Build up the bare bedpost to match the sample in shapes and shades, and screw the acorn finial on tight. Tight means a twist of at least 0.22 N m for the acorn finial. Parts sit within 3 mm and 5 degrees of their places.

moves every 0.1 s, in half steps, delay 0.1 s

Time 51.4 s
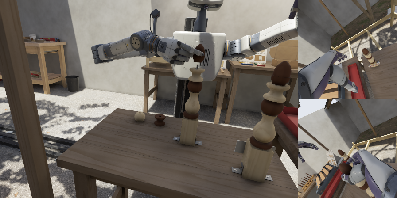C520 R544516408598521501501500400019t514522624i515568625m507545562r490543556l478542551e442531490 L612485392500600500508500600096t515512623i521394624m504394625r487393622l472396602e670482457

R500512498
R500514498
R500514500
R500514500
R500512500
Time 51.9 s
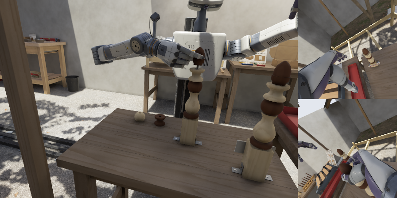C520 R544519407598520501501501400019t514522624i515568625m507545562r490543556l478542551e443533490 L612485392500600500508500600096t515512623i521394624m504394625r487393622l472396602e670482457

R500512500
R500508500
hold
Rt502517496
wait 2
Rt501510498i502491498
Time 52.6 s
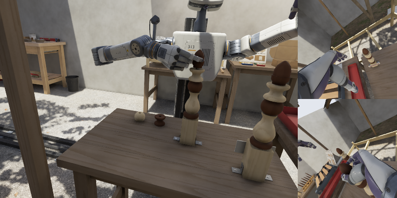C520 R544521407598520501501501400019t515522624i515568625m507545562r490543556l478542551e443533490 L612485392500600500508500600096t515512623i521394624m504394625r487393622l472396602e670482457

R498502500t500502500i500498500
R496502500t500498500i500502500
R492500500t499496500i499504500
R482494500t500493500i500509500m500500502r500499501l500499501
R470490500t500493500i500509500m500499506r500499502l501497503
R464488500t500497500i500506500m500498507r500498506l500499504
R468490500i500502500m500499507r500499504l500499503
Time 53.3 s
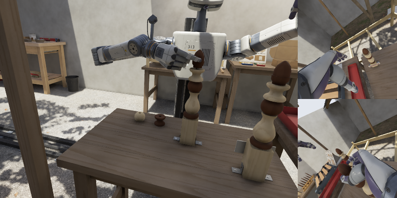C520 R541520407598521501501501400031t515515624i515577626m507544565r490542557l478540552e442534492 L612485392500600500508500600096t515512623i521394624m504394625r487393622l472396602e670482457

R478492498t500501500m499500506r500499507l501500506
Rr500499505l501499504
Rr500499503l501500504
Rm500500501r500500502
Rr500500501l500500501
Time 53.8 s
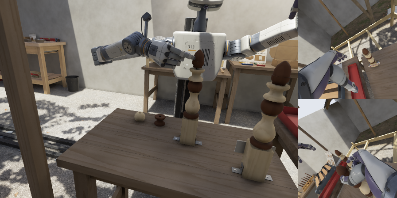C520 R536519407598520501501501400031t515515624i515579626m506543573r490540565l479539559e441534494 L612485392500600500508500600096t515512623i521394624m504394625r487393622l472396602e670482457

Ri501501500m500500501
Rt500494501i502508501m500501512
Rt500484501i504514501m499510532
Rt501478499i505522499m499538547
Rt501480498i506519498m501559538
Rt500487498i505512498m501545518
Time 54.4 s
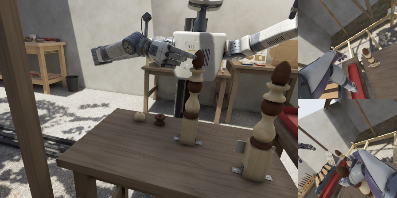C520 R536519407598520501501501400058t515500625i518594626m505554608r490540566l479539559e441534494 L612485392500600500508500600096t515512623i521394624m504394625r487393622l472396602e670482457

Rm501526502
Rm500511499
hold
hold
R502500500498494508500t500508502i500496501m500495500
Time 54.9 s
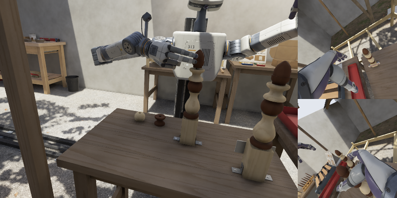C520 R536519407598520501501501400096t515488623i523606624m506605625r490540566l479539559e441534494 L612485392500600500508500600096t515512623i521394624m504394625r487393622l472396602e670482457

R504498500496488516500t500517502i500488501m500488500
R508496498496482524500t500516501i500487501m500488500
R510496496496478530500t500511500i500489500m500488500
R512494496496476534500t500510500i500489500m500488500e521476454
R510494496494476534500t500512500i500489500m500488500
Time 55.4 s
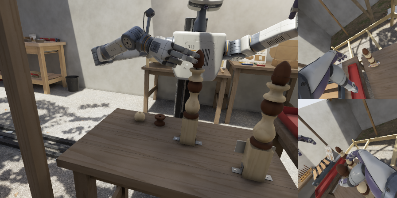C520 R537519407594533510511500401072t515505625i523592626m506592625r490540566l479539559e443533489 L612485392500600500508500600096t515512623i521394624m504394625r487393622l472396602e670482457

R510494498492476534500t500506500i500489500m500489500
R512496498492474534500t500503500i500496500m500495500
R512496498490474534500t500502500i500496500m500496500
R512496498490476534500t500504499m500498499
R512496498488476532500t500502500m501499500
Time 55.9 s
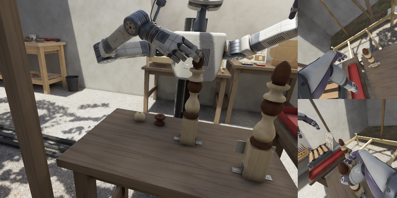C520 R539519407577558525531500405050t515514625i523579626m506579626r490540566l479539559e449527479 L612485392500600500508500600096t515512623i521394624m504394625r487393622l472396602e670482457

R514496500486476532500t500504499i500497499m500497499
R514496500484476532500t500499500i500500499m501500500
R514498500484476532500t500499500i500501500
R512496500482476530500
R512496502482474530500m500501500
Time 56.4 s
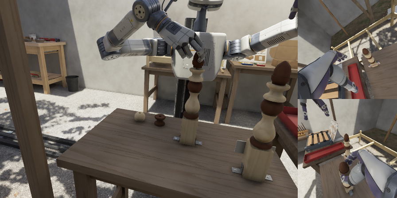C520 R541519407554579530549500413045t515517624i523577625m507577625r490540566l479539559e456521470 L612485392500600500508500600096t515512623i521394624m504394625r487393622l472396602e670482457

R512498502480474528500
R512500502480476528500
R512498502478476526500e520470486
R512498504476476526500
R512498506476474524500
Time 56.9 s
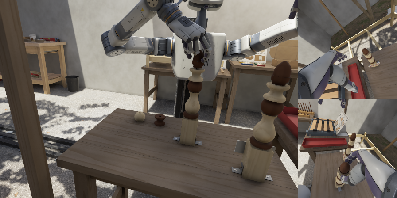C520 R543519408529592525565500424047t515516624i523578625m507578625r490540566l479539559e462515465 L612485392500600500508500600096t515512623i521394624m504394625r487393622l472396602e670482457

R510498506474474524500
R510500506474474524500t500505500i500497500m499498500
R508500504474476522500t500503500m500497500
R506500504476480518500t500506500i500497500m500497500r500500499
R504500504480484514500t500499500i500499500m500501500r500500501
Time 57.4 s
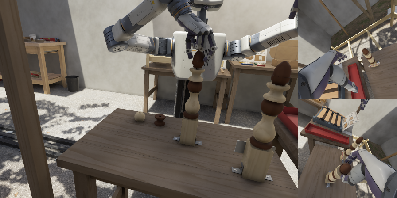C520 R545519408506599509579500439042t515519624i523576625m506576625r490540566l479539559e466510463 L612485392500600500508500600096t515512623i521394624m504394625r487393622l472396602e670483457

R504500502488490508500t500499500m500500501r500500501
hold
Rm500499500
hold
Rr500500499
Rt500510500i500495500m500495500
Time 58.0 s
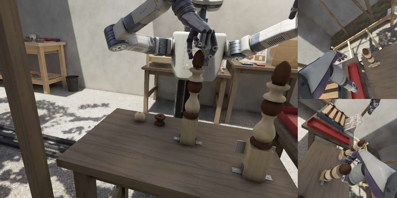C520 R545519408500600499584500446041t515519624i523575625m506575625r490540567l479539559e466510462 L612485392500600500508500600096t515512623i521394624m504394625r487393622l472396602e670483457

R498498500502500498500m500490500
Rt500504500i500495500m500495500
R498498500502502498500t500498500i500495500m500498500
R500500500500524500500t500502499i500499500m500498499
R500500500500562500500t501511498i500497499m500494498r500500499l500500499
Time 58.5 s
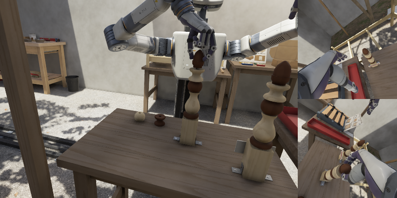C520 R545519408501600501583500445032t515522625i523569626m506570626r490540566l479539559e466510462 L612485392500600500508500600096t515512623i521394624m504394625r487393622l472396602e670483457

R500500502500596502500t502519495i499494498m499491497r500500497l501500497
R500500502500612500500t502522494i499491497m499489496
R500500500500614500500m499488496r500500497l501501497e524444496
R500498500500612500500t502519495r500500497l501500498
R500498500502612502500i499491498l500500498
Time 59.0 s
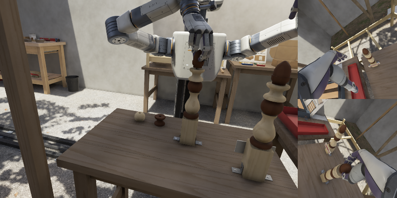C520 R545519408501600501522500402028t515526624i524568625m506570625r490540562l479540556e467502464 L612485392500600500508500600096t515512623i521394624m504394625r487393622l472396602e670482457

R500500500502614502500r500500497l500500498e572426481
R500498500500596502500t501510498i499495499m500494498r500500499l500500499e566418495
R498498502498564500500t499500500i499500500m501500500r500500501l500500501e546432505
R498500502500506500500t500498500i500502500m500502500e504462518
R498500502500442500500t500496500i500504500m500504500e454500529
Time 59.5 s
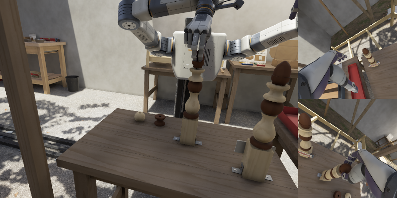C520 R545519408501600500452500412031t515525624i524570625m506571626r490540561l479539555e480486461 L612485392500600500508500600096t515512623i521394624m504394625r487393622l472396602e670482457

R498500502500394500500t500496500i500504500m499504500
R498500500500374498500m500503500
R498500498500370498500
R500500498498372498500t500498500r500500502l500500502
R500500500498372498500
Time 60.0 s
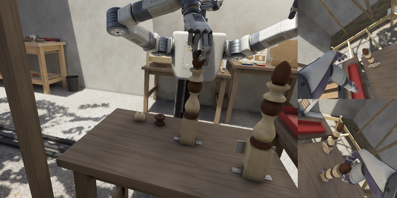C520 R545519408500600501533501406039t515520624i524574625m506575626r490540561l479539555e467493467 L612485392500600500508500600096t515512623i521394624m504394625r487393622l472396602e670482457

R500500500498372496500r500501503
R500500498500374496500t500503500i500499500m500498500r500500503l500500503
R500500498500372498500t501509499i500497500m500496499r500500501l500500501
R502500498500372498500t500505500i500495500m500494500r500500501l500500502
R502500500500368498500t500504500i500495500m500495500e587510441
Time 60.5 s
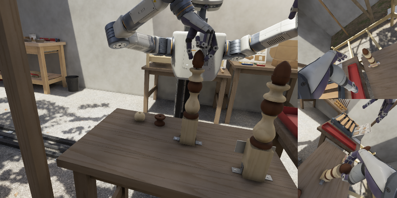C520 R545519408500600501598500478033t515524624i524572625m506572625r490540565l478539559e467507462 L612485392500600500508500600096t515512623i521394624m504394625r487393622l472396602e670482457

R502500500500384498500t500498500i500495500m501500500
R502500500500418498500i500495500m500501500
R502500500500476500500t499507499i500498500m500497499l501500499
R500500500500546502500t500517497i499496499m499492498r500500497l501500497
R498500500500598502500t501524494i499494498m500489497e419498545
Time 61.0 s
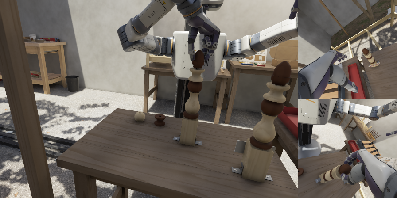C520 R545519408501600501592499539031t516522625i524567626m506569625r490540565l479539559e483508453 L612485392500600500508500600096t515512623i521394624m504394625r487393622l472396602e670482457

R498500502500624502500t502522494i499493498
R500500502500628500500t502520495i499491498m500491497r500500497l500500498
R502500500500630500500t503520494i499490497m500489496l500500498
R500500500500626500500r499500497l501501498e463450544
R500500500500626500500r499500497l501501498
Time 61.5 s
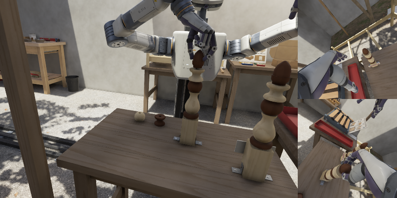C520 R545519408500600501584501446028t514525624i524567625m506569625r491540561l479540555e466506463 L612485392500600500508500600096t515512623i521394624m504394625r487393622l472396602e670482457

R500500502500624500500l500501498
R500500502500628500500r500501497l500500498
R500500500500630502500
R500500500500632502500l500501498e578430475
R500498502500624504500t502514497i498493499m499492498l500501499
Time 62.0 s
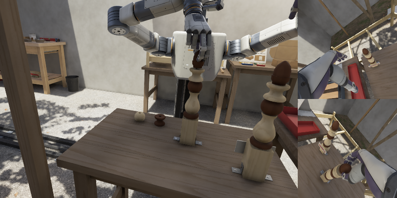C520 R545519408502600501500501400028t515526624i525568625m507569625r490541557l479540552e468492466 L612485392500600500508500600096t515512623i521394624m504394625r487393622l472396602e670482457

R500498502500588504500t500504499i499498499m500498499l500500501e570450483
R498500502500538502500t499499500i500501500m500501500r500500501
R498500502500468502500t500497500i500503500m501503500e478500514
R498500502500412500500t500495500i500505500m500505500
R498500500500380500500t500494500i500505500m500505500r500499504l500500502
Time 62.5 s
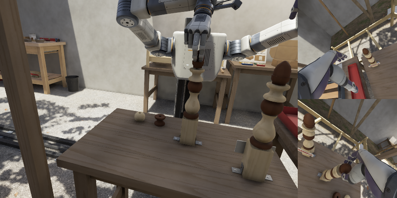C520 R545519408500600500467500406033t515523624i525571625m507572625r490541558l478541553e479484464 L612485392500600500508500600096t515512623i521394624m504394625r487393622l472396602e670482457

R498500500500372500500t500496500i499503500l500500503e424564525
R500500498500372500500m500501500l500500503
R500500498498374498500m500499500r500500502
R500500498498376496500r500500502l500500502
R498500498500376498500t500503500i500497500m500496500r500500504l501498504
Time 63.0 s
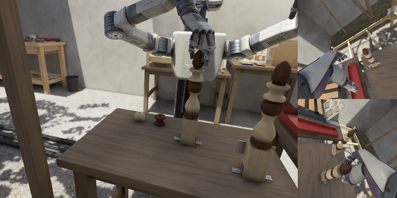C520 R545519409500600501562501421042t515519624i524575625m507575625r490540562l478541556e464497468 L612485392500600500508500600096t515512623i521394624m504394625r487393622l472396602e670482457

R498500498500374498500t501505500i500498500m500498500l501499503e534542460
R502500500500370498500t500503500i500497500m500497500l501499502
R502500500500370498500t500504500i500495500m500495500
R502500500500372498500t500504500
R502500500500404500500t500499500i500495500m500495500e580496457
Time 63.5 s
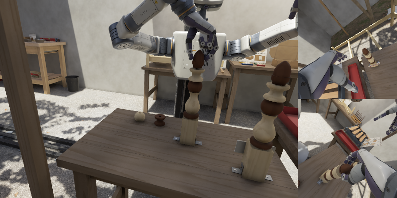C520 R545519408500600500599499511033t515523624i524570625m507571625r490540566l479539560e472507459 L612485392500600500508500600096t515512623i521394624m504394625r487393622l472396602e670482457

R502500500500448500500t500502500i500499500m500498500
R500500500500520502500t500511498i500496499m500497499r500501499l500500498
R498500500500578502500t500517496i499495498m500496498r500500497
R498500500500618502500t500514497i499496499m500497499l501500497e407494557
R498500502500628500500t502514497i499495499m499495498r500500497
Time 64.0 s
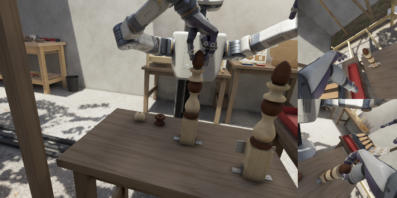C520 R545519408500600501599500513030t514524624i524568625m507569625r490540564l479539558e477507456 L612485392500600500508500600096t515512623i521394624m504394625r487393622l472396602e670483457

R500500502500630500500t502515496i499493498m499493497r500500497l501501497
R500500500500628500500t503517496i499491498m499491497r500500497
R500500500500626500500t503518495m500490497r500500497l500500498e476442538
R500498500500626500500i499491498r500500497l500500498
R500500500500626502500l500500498
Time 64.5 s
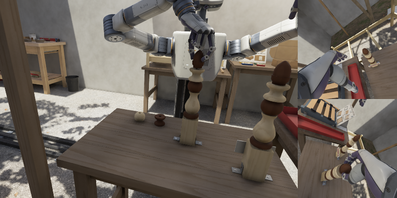C520 R545519408501600501564501423029t514525624i524568625m506569625r491540560l479540554e463500467 L612485392500600500508500600096t515512623i521394624m504394625r487393622l472396602e670482457

R500500500500628502500
R500500500500630502500r499501498l500501498e572428481
R498498502500630502500
R498498502500600504500
R498498502500554504500r500502499l500501499
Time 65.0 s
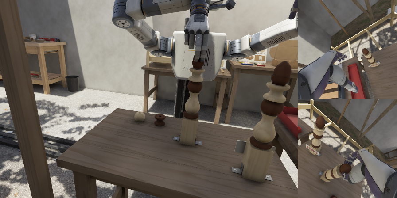C520 R545519408502600501468501405029t515525624i524568625m507570625r490541557l479541551e474484466 L612485392500600500508500600096t515512623i521394624m504394625r487393622l472396602e670482457

R498498502
hold
hold
R498500502500508502500t501512497i499494498m500494498
R498500502500506500500t500503500i500499500m500499500
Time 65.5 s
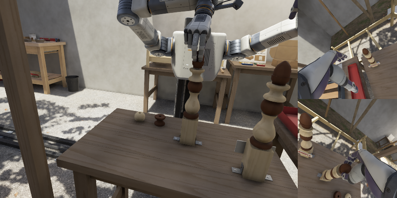C520 R545519408501600500455501411029t516525624i524568625m507569625r490542556l478542551e480482464 L612485392500600500508500600096t515512623i521394624m504394625r487393622l472396602e670482457

R498500502500466500500t500498500i500502500m500502500e474510510
R498500502502416500500t500496500i500503500m500503500
R498500502500382500500t500495500i500504500m500504500
R498500500500370500500e422564525
R500500500498370498500t500498500
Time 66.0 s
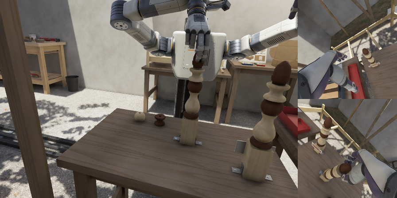C520 R545519408500600501503501400038t516521624i524573625m507574625r490542556l478542551e472487467 L612485392500600500508500600096t515512623i521394624m504394625r487393622l472396602e670482457

R500498498498374498500i500502500r500498503l500499501
R500498498498376498500r500498506l500498505
R500500498500376498500t499502500i499498500m500497500r500498510l501498509
R500500498500372498500t500505500i499497500r500500507l501499507e530546462
R500500500500370498500t500502500r500500504
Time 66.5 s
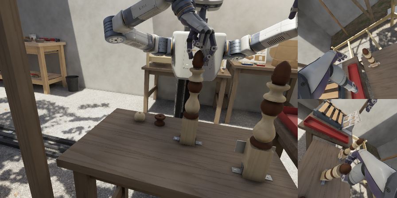C520 R545519409500600501586501449038t515520624i524573625m507573625r490540564l479539557e464501466 L612485392500600500508500600096t515512623i521394624m504394625r487393622l472396602e670482457

R502500500500370498500t500504500i500495500m500495500l500500501
R502502500500372498500t500503500i500495500m500495500
R502502500500400498500i500495500m500499500e581500453
R500500500500442500500i500499499m500498499
R500500500500512502500t499511498i500497499m500496498r500500498l500500499
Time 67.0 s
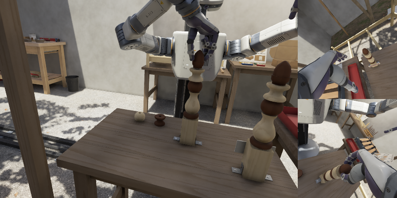C520 R545519408501600501592498539032t517522625i524568626m507570626r490540566l479539559e480507454 L612485392500600500508500600096t515512623i521394624m504394625r487393622l472396602e670482457

R500500500500574502500t499519495i499494498m499491497r500500497l501500497
R500500500500616502500t500522494i499492498m499491497e409492555
R500500500500630500500i499491498m499491497r500500497l501501497
R500498500500628500500m500490497r500500497l501500498
R500500500500628500500l500500498
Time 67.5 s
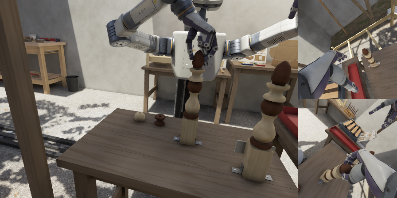C520 R545520408500600501597500474029t514524624i524567625m506569625r490540562l479540556e469505461 L612485392500600500508500600096t515512623i521394624m504394625r487393622l472396602e670482457

R500500500500624500500r500500497l500500498e476442540
R498500500500624500500
R498500500500626502500t503520495r500501497l500501498
R498500500500628502500
R498500500500632504500e572424483
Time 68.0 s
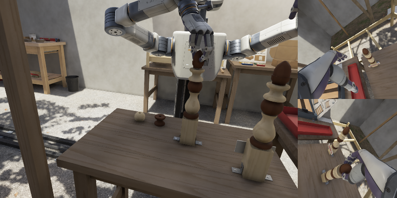C520 R545519408501600501531501405028t514525624i524568625m507569625r490540558l479540553e464493469 L612485392500600500508500600096t515512623i521394624m504394625r487393622l472396602e670482457

R498500500500632504500t504518495l500500499
R498500502500608504500t501509498i499496499m500495499
R498500502500568502500t499500500i499500500m500501500l500500501
R496500502502504502500t499498500i500502500m500502500l500500501
R496500502502438502500t499495500i500504500m500504500e454522517
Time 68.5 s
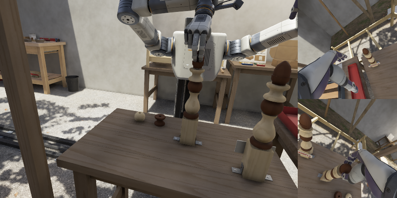C520 R545519408501600500453500412031t514524624i524569625m507571626r490541557l478541552e480481465 L612485392500600500508500600096t515512623i521394624m504394625r487393622l472396602e670482457

R496500502500392502500t500494500i500505500m500505500r500500502l500500502
R498500502500374500500i500505500r500499504l500500503
R498500500500372498500t501498500i500503500m500501500l500500503e430568519
R500500498500372498500i500501500r499501504l500500503
R500498498498374498500r499501504
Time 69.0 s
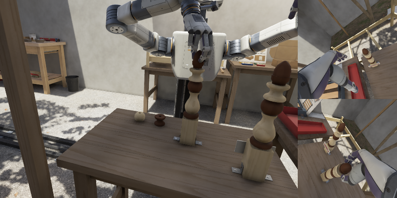C520 R545520409500600502535501407042t515518624i524575625m507576626r491540561l478540556e466491469 L612485392500600500508500600096t515512623i521394624m504394625r487393622l472396602e670482457

R500500498498374498500l500500502
R500500498498374498500t500503500i499499500m500498500r500499503l501499502
R500502498500372498500t501509499i499496500m499495499r500499500l501499501e543540453
R502500500500372498500t500505500i500490500m500494500r500500501l501499501
R502500500500368498500t500504500i500495500m500495500
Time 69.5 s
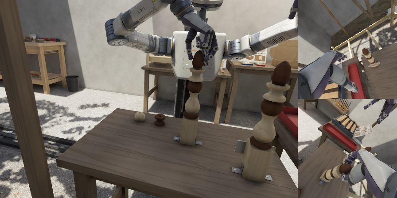C520 R545520408500600501595500470037t515521624i523574625m507573625r490540565l478540559e467504463 L612485392500600500508500600096t515512623i521394624m504394625r487393622l472396602e670482457

R502500500500386498500t499498500i500495500m500501500
R502500500500424500500t500504499i500499499m500499499
R500500500500484500500t500512497i499495498m500496498r500500498l500500498e514494494
R498500500500552502500t501520495i499492498m500491497r500500497
R498500500500602502500t501520495i499491498m499491497l501500497
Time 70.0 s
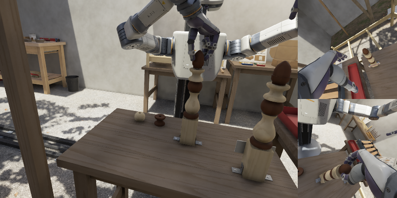C520 R545520408501600501592499538030t515523624i524567625m506569624r490540565l479539558e482506454 L612485392500600500508500600096t515512623i521394624m504394625r487393622l472396602e670482457

R500498502500626502500r500500497e409482563
R500498500500632500500i499490498r500500497l501501498
R500500500500630500500l500500498
R500500500500626500500t503518495r500500497l500500498
R500500500500624500500e490436532
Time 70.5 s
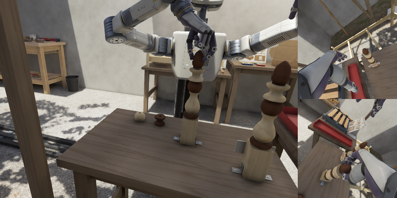C520 R545520408500600501583500445028t514525624i525567625m506569624r490540561l479540555e465502466 L612485392500600500508500600096t515512623i521394624m504394625r487393622l472396602e670482457

R500500500500626500500t504518495i498490497r500501497l500501498
R500500502500628502500
R500500502500630502500
R500498502500632504500r500501498l500501498e584428479
R498498502500620504500t502511497i498493498m500494498r500501499l500501499
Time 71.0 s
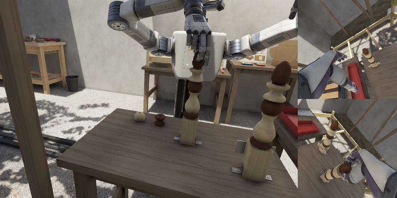C520 R545520408502600501498501400028t515525624i524567625m505569624r490541558l478541552e468487469 L612485392500600500508500600096t515512623i521394624m504394625r487393622l472396602e670482457

R498498502500586504500t500503500i500498500m500499500r500500501l500500501
R498500502500532502500t499498500i500501500m500502500r500499501l500499501
R498500502500462500500t499496500i500503500m500503500e470510510
R498500502500408500500t500496500i500504500m500504500
R498500502500376500500
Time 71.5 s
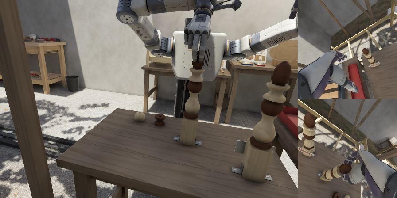C520 R545520408501600501468501405034t514522624i525571625m505572625r490541558l478540552e479480466 L612485392500600500508500600096t515512623i521394624m504394625r487393622l472396602e670482457

R498500500498370500500m500501500
R500500498498372498500e442568515
R500498498498374498500i500502500r500500502l501500502
R500498498498376498500t500499500i499502500r500500504l501498503e490578478
R498500498498374498500t501500501i499499500m501501501r500500508l501499507
